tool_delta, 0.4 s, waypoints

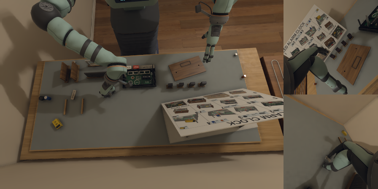R -195 658 185, -1 100 0, -82 0 -58, 13, tips 13 21 105, 13 58 105, 5 36 62. L 257 545 358, 0 100 0, 4 0 100, 81, tips 13 22 97, 18 -100 98, 4 -101 99. Base. Camera 682, -5 96 26, 100 5 0

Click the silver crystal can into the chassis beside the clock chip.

R501500501500500500491t500506500i500495500m500500500 L500500500500500500499t500500500i500499500m500499500 B500500500
